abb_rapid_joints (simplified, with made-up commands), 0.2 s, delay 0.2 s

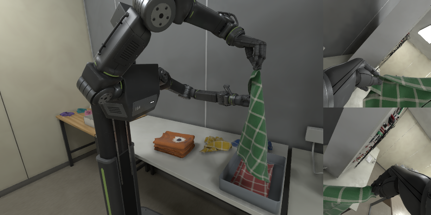R joints 136 -3 -113 76 92 -81 90, 554 68 529, 17 -8 -98, 94 -28 19, 0, tips 13 37 104, 20 44 106, 4 35 104, -11 39 102, -24 40 92. L joints 19 64 -28 108 146 -4 4, 566 240 365, 36 -93 -5, -93 -35 -7, 0, tips 12 -39 105, 17 -47 107, 1 -41 107, -11 -38 102, -23 -40 91. Torso joints 812. Base. Camera 527 -567 547, -47 84 -25, 88 47 -6
T_ROB_R: MoveAbsJ [135.7,-3.5,-112.9,76.2,92.4,-80.9,90.0], v10, fine, tool0;
T_ROB_R: g_MoveTo 0.0;
T_ROB_R: Set_thumb [13.0,37.3,104.5];
T_ROB_R: Set_index [19.9,44.5,106.2];
T_ROB_R: Set_middle [3.7,35.2,104.3];
T_ROB_R: Set_ring [-10.6,38.6,102.4];
T_ROB_R: Set_little [-23.5,39.6,91.7];
T_ROB_L: MoveAbsJ [18.7,64.3,-27.6,107.9,146.0,-4.3,3.8], v10, fine, tool0;
T_ROB_L: g_MoveTo 0.0;
T_ROB_L: Set_thumb [12.0,-39.2,104.6];
T_ROB_L: Set_index [17.4,-46.9,106.7];
T_ROB_L: Set_middle [1.3,-40.9,107.0];
T_ROB_L: Set_ring [-10.5,-38.0,102.2];
T_ROB_L: Set_little [-22.8,-39.7,91.4];
Set_torso [812.1];
Set_base [0.0,0.0,0.0];

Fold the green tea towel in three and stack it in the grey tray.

T_ROB_R: MoveAbsJ [132.6,-1.8,-111.1,76.3,89.5,-79.9,89.4], v80, fine, tool0;
T_ROB_R: g_MoveTo 0.3;
T_ROB_R: Set_thumb [14.2,51.8,98.6];
T_ROB_R: Set_index [17.1,32.9,102.2];
T_ROB_R: Set_middle [3.9,33.8,103.5];
T_ROB_R: Set_ring [-10.6,38.5,102.4];
T_ROB_R: Set_little [-23.5,40.4,91.7];
T_ROB_L: MoveAbsJ [54.4,75.1,-60.8,102.9,134.3,-10.1,17.0], v800, fine, tool0;
T_ROB_L: Set_thumb [17.4,-70.2,87.9];
T_ROB_L: Set_index [16.3,-26.8,97.7];
T_ROB_L: Set_middle [4.8,-29.5,100.5];
T_ROB_L: Set_ring [-10.5,-38.5,102.1];
T_ROB_L: Set_little [-22.7,-40.4,92.2];
